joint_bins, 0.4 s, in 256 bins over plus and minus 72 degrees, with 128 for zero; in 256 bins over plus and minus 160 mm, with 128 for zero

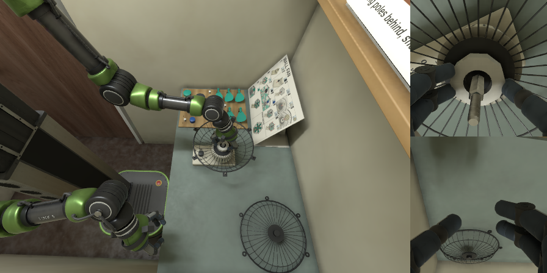R joints -10 -27 125 -40 -79 -83, 375 -239 207, 34 7 -94, -21 98 -1, 34, tips 0 -26 146, 12 25 146, -12 25 147. L joints -9 13 77 14 -55 155, 595 122 137, -4 3 -100, 88 -48 -5, 44, tips 0 31 144, 12 -31 146, -12 -30 146. Torso joints 817. Base. Camera 521 -272 877, -1 51 -86, 100 3 0

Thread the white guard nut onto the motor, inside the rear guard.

128 128 128 128 128 128 69 128 128 128 128 128 128 128 128 128 134 138 113 157 89 47 60 128 128 128 128 128 128 128 128 128 128 128 128 128
